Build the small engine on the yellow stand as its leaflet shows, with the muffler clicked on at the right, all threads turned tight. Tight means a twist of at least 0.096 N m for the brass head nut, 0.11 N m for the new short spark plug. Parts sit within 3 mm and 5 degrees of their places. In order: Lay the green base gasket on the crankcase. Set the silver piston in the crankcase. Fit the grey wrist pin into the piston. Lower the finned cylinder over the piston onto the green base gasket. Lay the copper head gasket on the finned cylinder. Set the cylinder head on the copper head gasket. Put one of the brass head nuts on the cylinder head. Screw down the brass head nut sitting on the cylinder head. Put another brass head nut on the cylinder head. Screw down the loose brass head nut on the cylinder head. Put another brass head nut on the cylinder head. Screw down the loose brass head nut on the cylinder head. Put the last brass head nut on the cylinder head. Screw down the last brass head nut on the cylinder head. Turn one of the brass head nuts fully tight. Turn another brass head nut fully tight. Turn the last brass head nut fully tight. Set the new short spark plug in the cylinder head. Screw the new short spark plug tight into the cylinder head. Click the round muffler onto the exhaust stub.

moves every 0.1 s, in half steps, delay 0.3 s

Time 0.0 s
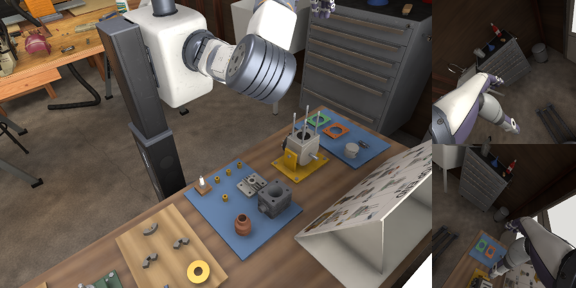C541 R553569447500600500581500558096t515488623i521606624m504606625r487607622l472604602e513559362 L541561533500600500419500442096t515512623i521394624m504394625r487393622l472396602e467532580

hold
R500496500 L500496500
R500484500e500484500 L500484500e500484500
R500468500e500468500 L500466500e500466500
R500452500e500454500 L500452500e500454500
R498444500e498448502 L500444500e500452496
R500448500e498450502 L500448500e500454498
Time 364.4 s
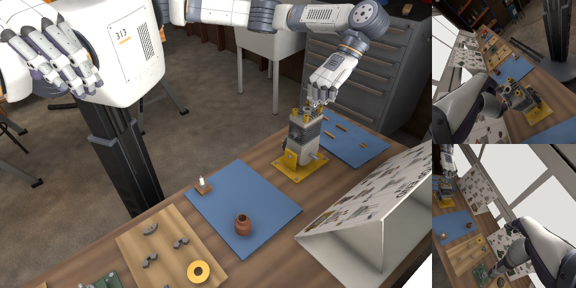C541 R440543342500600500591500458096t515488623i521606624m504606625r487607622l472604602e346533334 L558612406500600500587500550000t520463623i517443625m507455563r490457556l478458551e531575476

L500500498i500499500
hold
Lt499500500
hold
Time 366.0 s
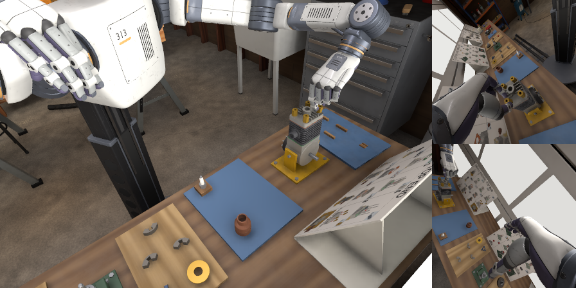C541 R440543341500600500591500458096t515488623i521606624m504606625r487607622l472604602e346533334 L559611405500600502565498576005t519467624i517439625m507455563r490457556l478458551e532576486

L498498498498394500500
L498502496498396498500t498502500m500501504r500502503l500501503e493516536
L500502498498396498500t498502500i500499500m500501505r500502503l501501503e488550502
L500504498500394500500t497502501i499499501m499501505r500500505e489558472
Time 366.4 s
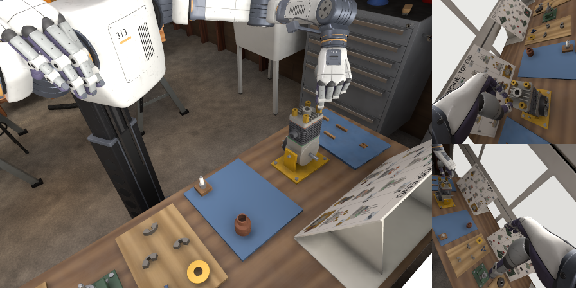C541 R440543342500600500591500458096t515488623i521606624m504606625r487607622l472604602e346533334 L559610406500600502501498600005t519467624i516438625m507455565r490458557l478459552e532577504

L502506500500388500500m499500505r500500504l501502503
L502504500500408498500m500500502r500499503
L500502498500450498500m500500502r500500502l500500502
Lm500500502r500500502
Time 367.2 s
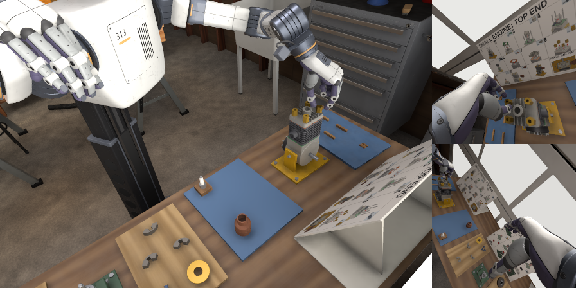C541 R440543341500600500591500458096t515488623i521606624m504606625r487607622l472604602e346533334 L559611405500600500413500550008t515470625i515437626m506457574r490460565l478462558e530587498

L500502500500538502500i500499500
L500502502500566502500
L502500502500552500500
L502500502498524500500
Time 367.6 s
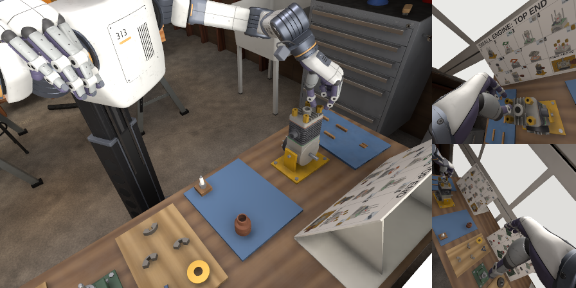C541 R440543341500600500591500458096t515488623i521606624m504606625r487607622l472604602e346533334 L559611405500600501419500559008t515470625i515437626m506457574r490460566l478462559e530587499

hold
hold
hold
hold
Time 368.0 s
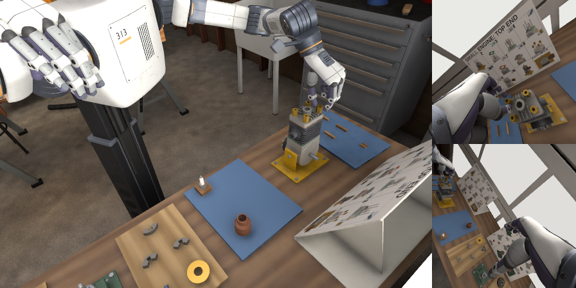C541 R440543342500600500591500458096t515488623i521606624m504606625r487607622l472604602e346533334 L559611406500600500435500576009t515470625i515436626m506457574r490460566l478462559e530586503

L500502500t500494500i501506500
L500502500500502500500
L498502500t500494500i501507500
L500502500502502500500t500499499i500505499
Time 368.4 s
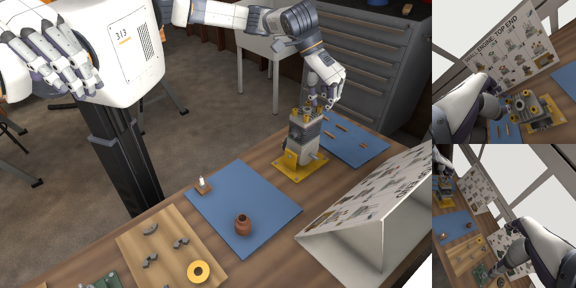C541 R440543341500600500591500458096t515488623i521606624m504606625r487607622l472604602e346533334 L559611406500600500435500576008t515470625i515436626m506457574r490460566l478462559e530587503

L500502500502506500500t500493498i501507498m500500499l501499500
L500502500500514500500t501488496i502512495m500500497r500500497l501499498
L500502502500544500500t502483495i503515494
L500500500500574500500m500500497r500500497l501500497
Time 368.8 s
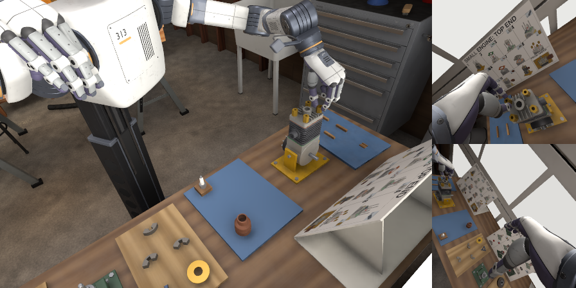C541 R440543341500600500591500458096t515488623i521606624m504606625r487607622l472604602e346533334 L559611406500600501437499578003t515467625i516441626m506457574r490460566l479461559e530586503

L500500500500592500500t501485495m500500497r500500497
L500500500498596500500m500500497r500500497l500500498
L500500500498596500500m500500497r500500497l500500498
L500500500500596502500
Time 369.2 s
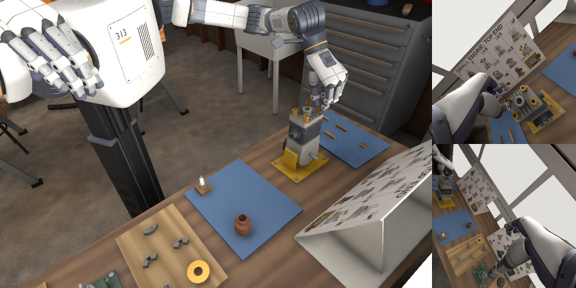C541 R440543342500600500591500458096t515488623i521606624m504606625r487607622l472604602e346533334 L559612406500600501477499597001t515465625i517441626m506456570r490460562l479461556e530586503

L498500500500596500500m500500497r500500497l500499498
L498500498500598500500
L500500500500598500500t502486495i501516494m500500497r500499498l500499498
L500500500500590500500
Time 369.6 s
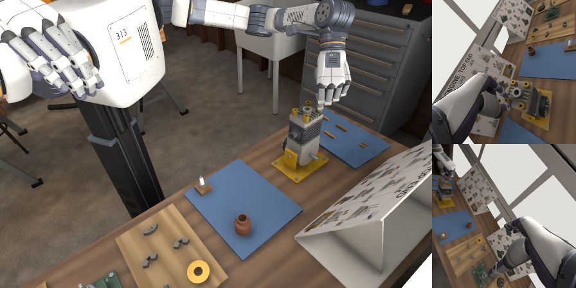C541 R440543341500600500591500458096t515488623i521606624m504606625r487607622l472604602e346533334 L559612406500600501542500591001t515465624i517441626m506456567r490460559l479460554e531584492

L498500500500558500500
L500500500500524500500m500499498r499499499l500499499
hold
hold
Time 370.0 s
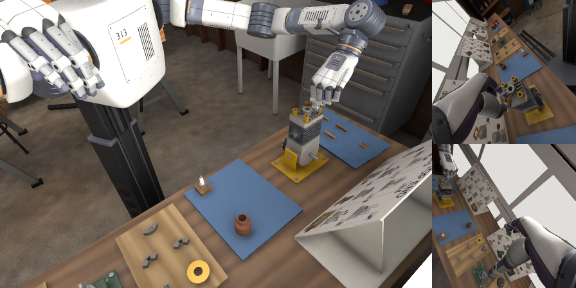C541 R440543341500600500591500458096t515488623i521606624m504606625r487607622l472604602e346533334 L559612405499600500585500552001t516466624i516442625m506456564r491459557l479459552e530577475

Lr500499499
hold
L500498502500498500500t500492498i501507498
L502498502500494500500t499500500i500499500r500501500
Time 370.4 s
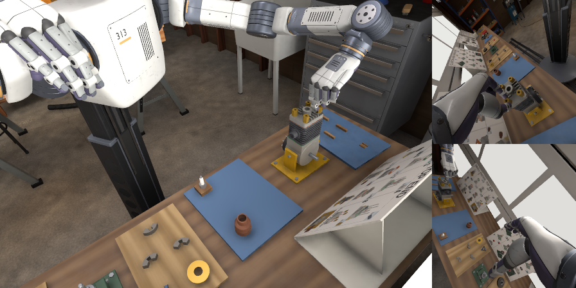C541 R440543342500600500591500458096t515488623i521606624m504606625r487607622l472604602e346533334 L559612406499600500587500550002t516465624i516442626m506455562r490458557l478458551e530576474

L502496502500468498500t500502500i500498500
L502492500500426498500t500504500i499497500e510528584
L500492502500396500500t500504500i499497500e507536612
L500494504500386500500e501528610
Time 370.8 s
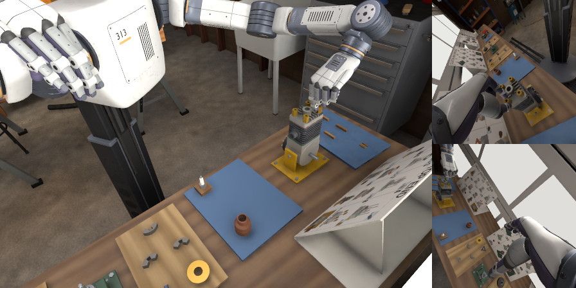C541 R440543341500600500591500458096t515488623i521606624m504606625r487607622l472604602e346533334 L559611405500600501582500557004t516467625i516439626m506455562r490459556l478458551e530578476

L498496502500384500500m500501504r500501502l500501503
L498498498498388500500r500501506e492520572
L496502496498390500500m500501508r500501505l501503504e485544536
L498502496498388500500m500500505l501501504e484548506
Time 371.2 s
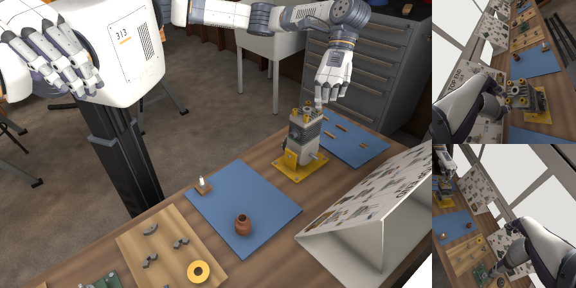C541 R440543342500600500591500458096t515488623i521606624m504606625r487607622l472604602e346533334 L559610406500600502519498598009t515470625i515436626m506456563r490459557l478459552e531583498

L500502498500388500500m500500503r500500502l501501504
L502504500500386498500m500500502r500500502
L500506500500400498500m500500502r500500502l500500502
L500504500500440500500m500500502r500500502
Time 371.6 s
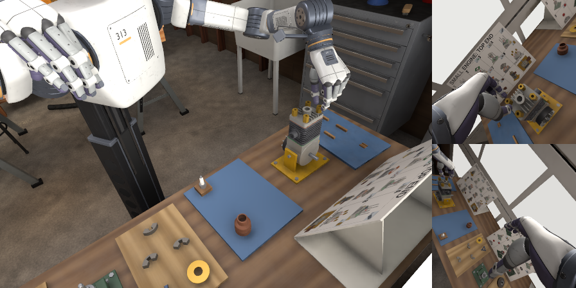C541 R440543341500600500591500458096t515488623i521606624m504606625r487607622l472604602e346533334 L559610406500600500453500588009t515471625i515436626m507457570r490460562l479461557e528590501

Lm500500502r500500502l500500501
Lm500500502
hold
hold
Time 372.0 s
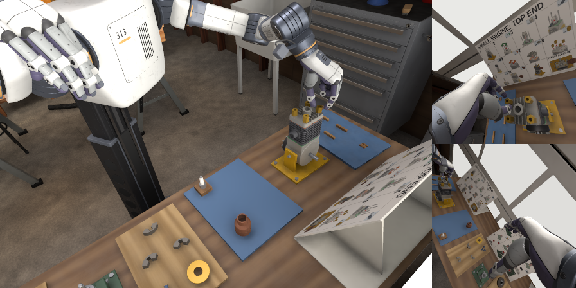C541 R440543341500600500591500458096t515488623i521606624m504606625r487607622l472604602e346533334 L559611406500600500413500549009t515471625i515436626m507457572r490460565l479461559e528592496

L500504498t500496500i501506500
L500506498500502500500t499494500i501508500
L500504498500504500500i501508500
Lt500500499i501507499
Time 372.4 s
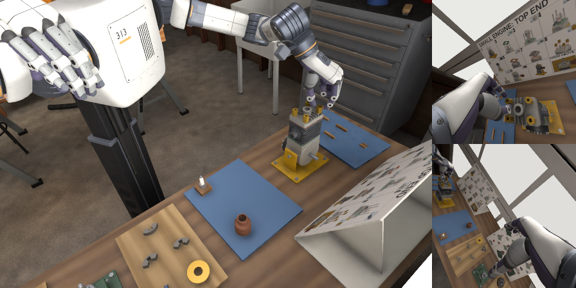C541 R440543342500600500591500458096t515488623i521606624m504606625r487607622l472604602e346533334 L559611406500600500413500550009t515470625i515436626m507457574r490460566l479461559e528592496

L500502502500506500500t501494498i501508497
L498502502502514500500t501488496i502513495m500500497r500499498l500500498
L498502502502552500500t501484495i503516494r500500497l501500497
L498500500500590500500i503516494m500500497r500500497
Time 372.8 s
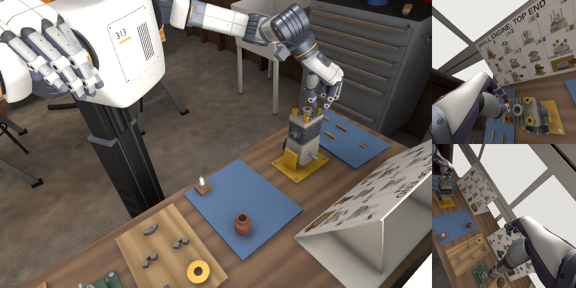C541 R440543341500600500591500458096t515488623i521606624m504606625r487607622l472604602e346533334 L559611405500600500414500551004t515468625i516442627m507457574r490460566l479461559e528592496

L500500502498608500500m500500497r500500497l501499497
L500500502498612502500m500500497r500500497
L500500502500612502500m500500497r500500497l500500498
L500500500500612500500m500500497r500500497l500500498
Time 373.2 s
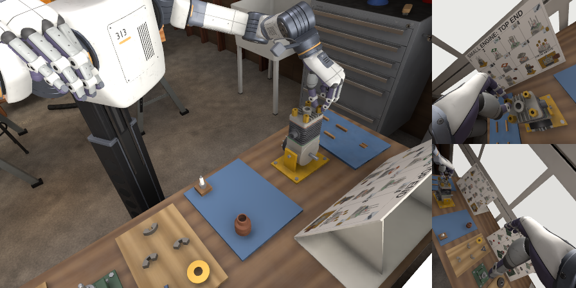C541 R440543341500600500591500458096t515488623i521606624m504606625r487607622l472604602e346533334 L559612405500600501443499582001t515466624i516442626m507457570r490460562l479461557e528591502

L500500500498612500500
L502500500498614502500t502487496m500500497r500499498l500499498
L502500500500616502500
L500500500500612500500
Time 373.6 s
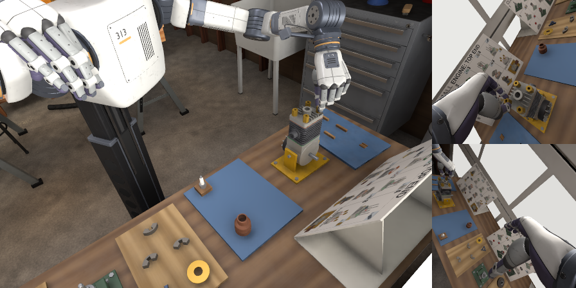C541 R440543341500600500591500458096t515488623i521606624m504606625r487607622l472604602e346533334 L559612405501600501518499598001t515466624i516442626m507457566r490460559l479460554e530587495

L500498500500580500500m500499498r499499499l500499499
L500498502500536500500
hold
Lm500499500r500499499
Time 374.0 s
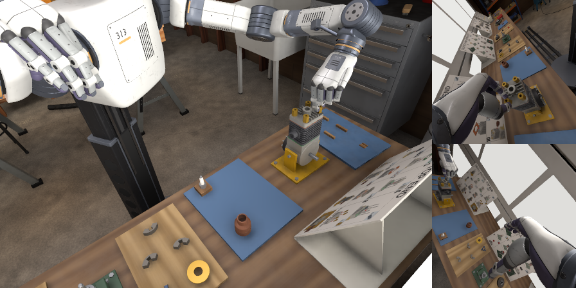C541 R440543341500600500591500458096t515488623i521606624m504606625r487607622l472604602e346533334 L558612405500600500582500557002t516466624i516443626m507457564r490459557l479459552e530578475

Lt501488496i502514495
L502498500500496498500t501495499i501506498
L502496500500490498500t500501500i500499500m500501500r500501500
L502494502500456500500t500503500i500497500
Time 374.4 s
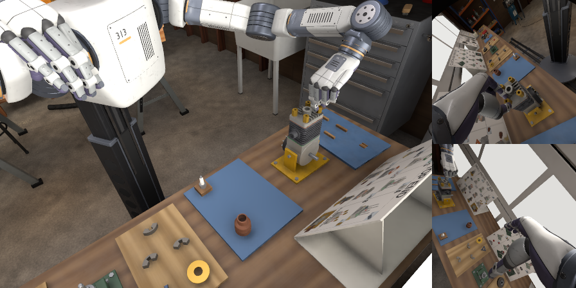C541 R440543341500600500591500458096t515488623i521606624m504606625r487607622l472604602e346533334 L558612406499600500587500550002t516466624i516442626m507455563r490458556l478459551e530578473

L502492502502416500500t500505500i499496500
L502494504500390500500t500505500i499494499m500500502r500501502l500500502e503546610
L500494502500384500500t500501500m500501507r500501506l500501503
L498498500498384500500t499499500i499498499m500501505l501503504
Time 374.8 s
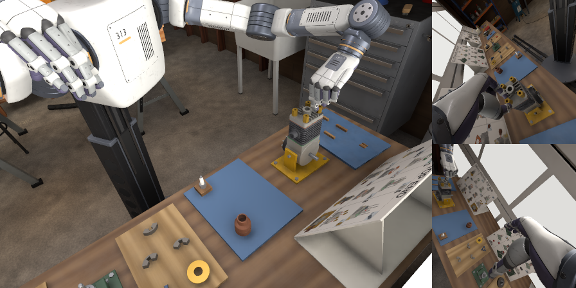C541 R440543341500600500591500458096t515488623i521606624m504606625r487607622l472604602e346533334 L559611405500600501575500566006t516468624i516440626m507456563r490459556l478459551e530582482

L496500498498388498500l501502505
L498502498498388500500i500501500m499501504r500500502l500500503e487532536
L500502498498390500500r500500502l500500503
L500504498500386500500i500501500m500500502r500500502
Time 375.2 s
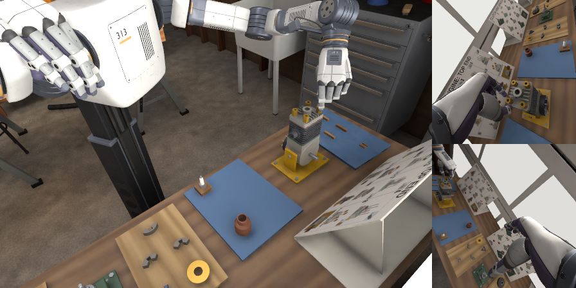C541 R440543342500600500591500458096t515488623i521606624m504606625r487607622l472604602e346533334 L559610406500600501493499600010t515471624i515435625m507457568r490460562l479461556e529588500

L500506498500386500500m500499502r500500502
L500504498500412500500r500500502l500500501
L500504498500454500500
Lm500499502
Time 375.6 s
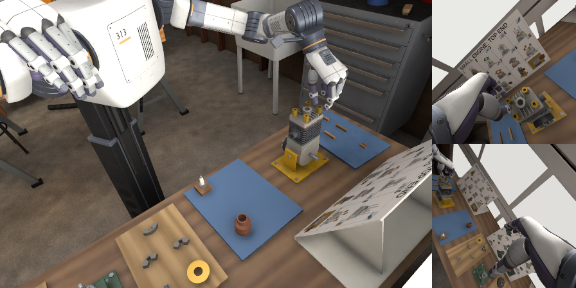C541 R440543342500600500591500458096t515488623i521606624m504606625r487607622l472604602e346533334 L559610406500600500432500573009t515470624i515435625m506458571r490460564l479461559e528592499

hold
hold
hold
L500502500t500495500i500504500
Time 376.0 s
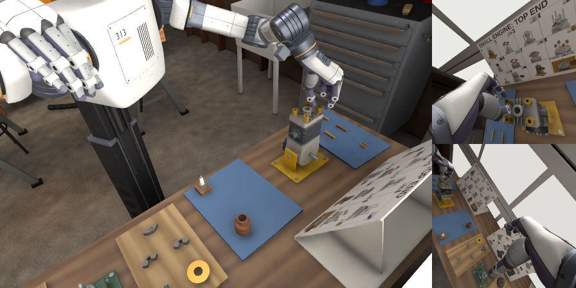C541 R440543341500600500591500458096t515488623i521606624m504606625r487607622l472604602e346533334 L559611405500600500413500549009t515470624i515435625m506457574r490460566l478461559e528593495

L500504500502502500500
L500504500502504500500t500495500i500505500
L500502502500504500500t500501500i501505500
L500500502500506500500t500501500i501505500
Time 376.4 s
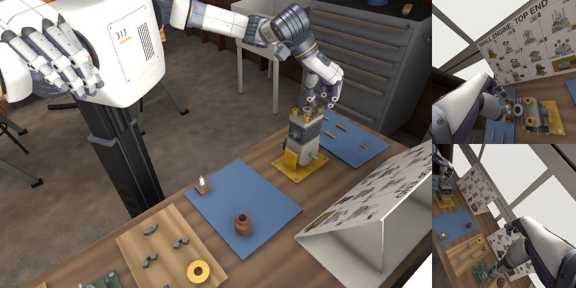C541 R440543341500600500591500458096t515488623i521606624m504606625r487607622l472604602e346533334 L559611406500600500413500550005t515468625i515438625m506456574r490460566l478461559e528593495

L500502500500514500500t500495499i500503499
L498502498500550500500t501489497i501508497m500500498r500500498l501500499
L498502500500588502500t501484495i502512495m500500497r500500497l501500497
L500500502500610502500i503514495m500500497r500500497
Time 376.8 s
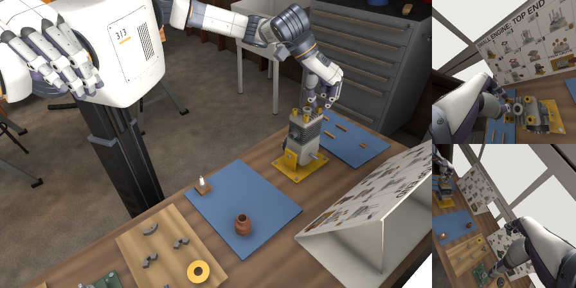C541 R440543341500600500591500458096t515488623i521606624m504606625r487607622l472604602e346533334 L559611406500600501415500553004t515468625i516441626m506456574r490460566l478461559e528593496

L500500500498612502500m500500497r500500497l501500497
L500500500498610500500i502514495m500500497r500500497
L500500498498610500500m500500497r500500497l501499498
L500500500500612500500t502487496m500500497r500500497l500500498
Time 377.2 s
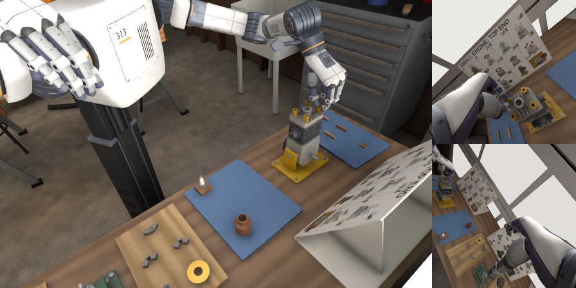C541 R440543342500600500591500458096t515488623i521606624m504606625r487607622l472604602e346533334 L559612406500600502461499592001t515465624i517441625m506456571r490460563l479461557e528591501

L500500500500616502500
L500500498500616502500m500500497r500499497l500500498
L500500498500612500500
L500498500500578500500m500500497
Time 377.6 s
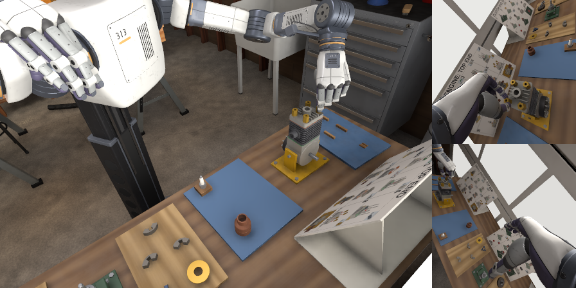C541 R440543342500600500591500458096t515488623i521606624m504606625r487607622l472604602e346533334 L559612406500600501547499588001t515465624i516441625m507456567r490460559l479461554e530586489

L500498500500536500500m500500497r499499499l500499499
hold
hold
Lm500499499r500498499l500499499
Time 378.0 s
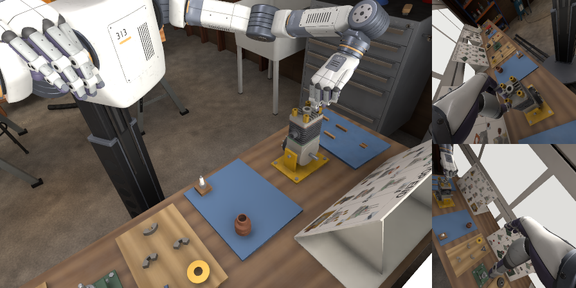C541 R440543341500600500591500458096t515488623i521606624m504606625r487607622l472604602e346533334 L559612406499600500586500551002t516465624i516442625m507456564r490459557l479461552e529578473

hold
hold
hold
hold
L502498500500496500500t500492497i501508497
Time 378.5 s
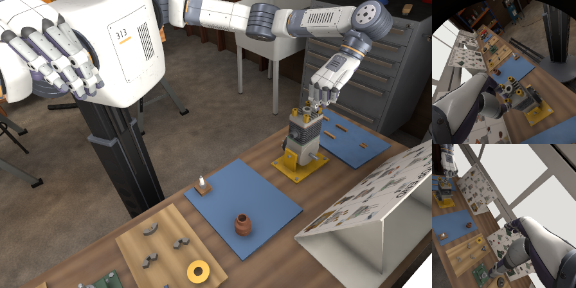C541 R440543341500600500591500458096t515488623i521606624m504606625r487607622l472604602e346533334 L559612406500600501587500550002t516465624i516441625m507455562r490457556l478459551e529578473

L502496500500486500500t500499500i500501500
L502492500500448498500t500502500i500498500
L502490502500410498500t500504500i500497500
L500492504500388500500i500497500e501548612
L500496504498384500500t500503500
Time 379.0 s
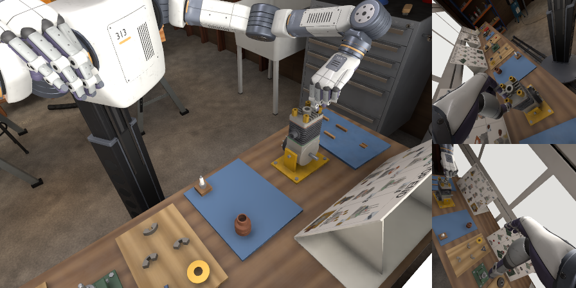C541 R440543341500600500591500458096t515488623i521606624m504606625r487607622l472604602e346533334 L559611405500600501578499563004t516467625i516440626m507455562r490457556l478459551e530580477

L498498500498386500500m500501505r500502504l500500503
L498500498498388500500m500501504r500501503l500501503
L498502496500388500500i500499500m500501507r500502507l501502506
L498504498500388500500m500500503r500500504l500501503
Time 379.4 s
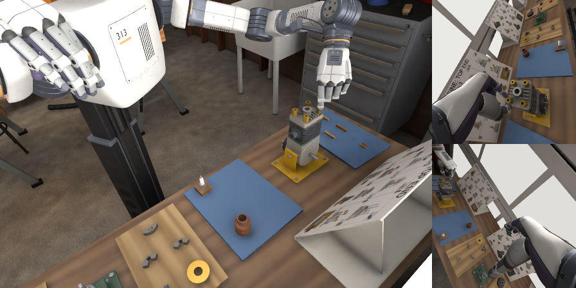C541 R440543342500600500591500458096t515488623i521606624m504606625r487607622l472604602e346533334 L559610406500600501500499600009t515470624i516437626m507456565r490458558l478459552e530588497

L500504498500388500500r500500504l500500503
L502506500500388498500i499500500m499500502r500500502l500500502
L502504498498418498500r500500502
Lm500500502l501500501
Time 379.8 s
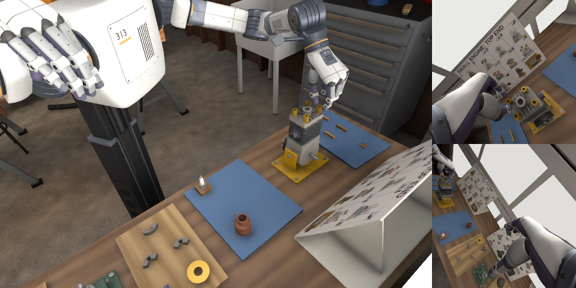C541 R440543342500600500591500458096t515488623i521606624m504606625r487607622l472604602e346533334 L559610406500600501429499571009t515470624i516436626m507456569r490459563l478460557e529590501

L500502502502492500500m500500502r500501501l501500501
Lm500500502r500501501
Lm500500502r500501501
L500500498m500500502l500500501
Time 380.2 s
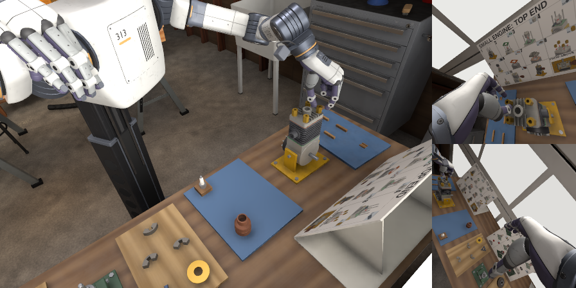C541 R440543341500600500591500458096t515488623i521606624m504606625r487607622l472604602e346533334 L559611406501600500413500550009t515470624i515436626m506456571r490459565l479461559e529591496

Lm500500502
Lt500495500i501506500
L500504500
L500506500500502502500t500495500i501507500
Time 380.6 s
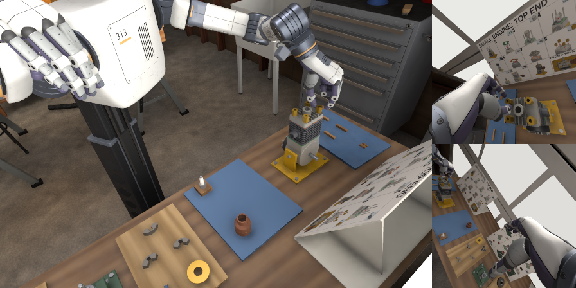C541 R440543341500600500591500458096t515488623i521606624m504606625r487607622l472604602e346533334 L559611406501600501413500550009t515470624i515436626m506457574r490460566l479461560e529591496

Lt500501500i501506500
L500502500500504500500t500497499i501504499
L500502500500506500500t500491497i501509496m500500498r500499498l500500498
L500502502500524500500t501485495i502513494m500500497r500500497
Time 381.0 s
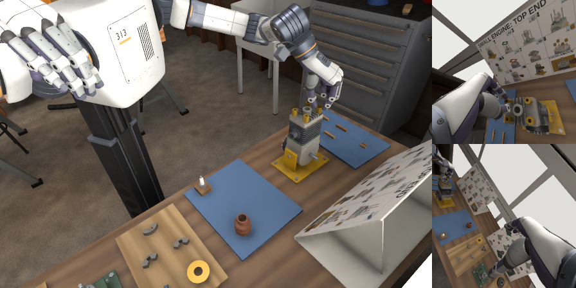C541 R440543342500600500591500458096t515488623i521606624m504606625r487607622l472604602e346533334 L559611405500600500414500551004t515468625i516441627m506457574r490460566l479461560e529591496

L500502502500564502500t501484495i502514494m500500497r500500497l501500497
L500502502500596502500m500500497r500500497
L500500502498608500500t501486496m500500497r500500497l501499498
L502500500498610500500m500500497r500500497l500500498
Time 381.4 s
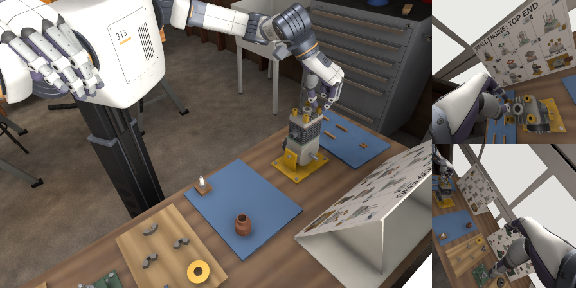C541 R440543341500600500591500458096t515488623i521606624m504606625r487607622l472604602e346533334 L559612405499600501433499574002t515466624i516442625m506456571r490460563l479461557e528591499

L502500500498612500500t501487496m500500497r500500497l500500498
L502500500500610502500
L502500500500612502500m500500497r500499497l500499498
L502500500500616502500
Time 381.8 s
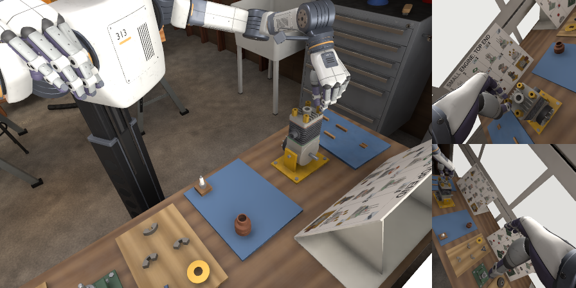C541 R440543342500600500591500458096t515488623i521606624m504606625r487607622l472604602e346533334 L559612406500600501504499600002t516466624i516442625m507456568r490460559l479460554e529589500

L502502500498618502500m500500497l500499498
L502500500498606500500
L500500500500566500500m500499498r499499499l500499498
L500500500502528500500
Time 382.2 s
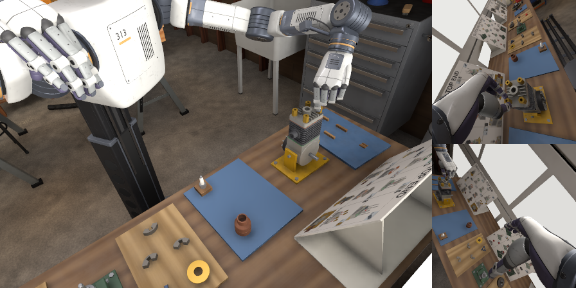C541 R440543342500600500591500458096t515488623i521606624m504606625r487607622l472604602e346533334 L559612406500600500575500567002t516465624i516442625m507456564r490459557l478459552e530582482

L502500500
Lt499487496i503515495r500498499
hold
L502500500500498500500t500491497i502511496r500499500
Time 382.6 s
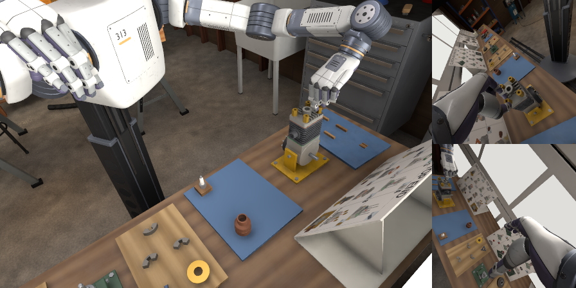C541 R440543342500600500591500458096t515488623i521606624m504606625r487607622l472604602e346533334 L559612406500600500587500550002t516465624i516442625m507455563r490458556l478458551e530578473

L502500500500496500500t501497499i500503499r500501500
L502498500500482500500t501501500i499499500
L502494500500444500500t501503500i499497500r500501500
L502492500500406500500t500504500i499497499e507538600
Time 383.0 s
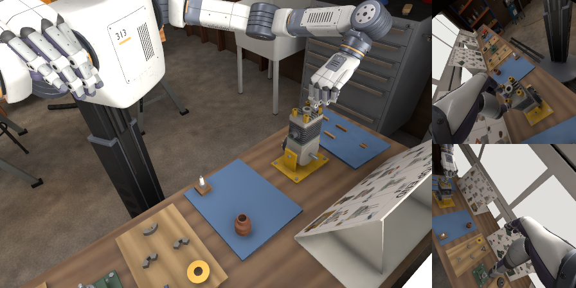C541 R440543341500600500591500458096t515488623i521606624m504606625r487607622l472604602e346533334 L559612406500600500586500551003t516466624i517441626m507455563r490457556l478458550e530578473

L500494504500388500500t500503500
L498494504500386500500t500501500i499498500m500500501r500500501l500500501
L498498500500386500500m500502504r500501502l501503503
L498498496498388498500t499500500m500501504r500501506l501502505e489530554
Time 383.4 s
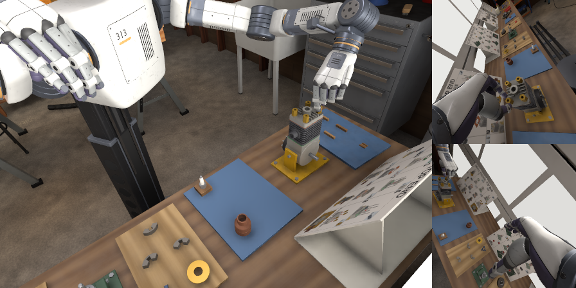C541 R440543341500600500591500458096t515488623i521606624m504606625r487607622l472604602e346533334 L559610406500600501546499589008t516470624i516438625m507455563r490458556l478458550e531584490

L498502496498388498500m500501507l500501503e487532526
L498502498498388500500l500500505
L500504500500386500500m499499504r500500502
L502506500500390500500m499500502r500500502l501500504
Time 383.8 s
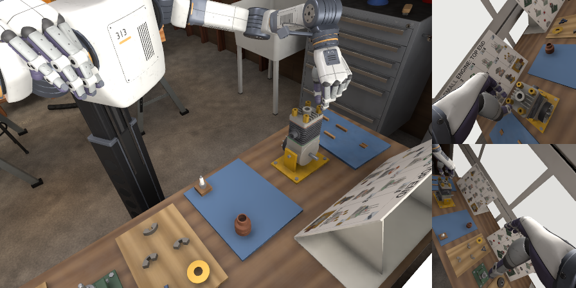C541 R440543341500600500591500458096t515488623i521606624m504606625r487607622l472604602e346533334 L559610405500600501460499591008t515470624i515436626m507457569r490459562l478460555e529590501

L502504498500424500500m500500502r500500502
L500502498500466500500m500500502r500500502
Lm500500502r500500502
hold
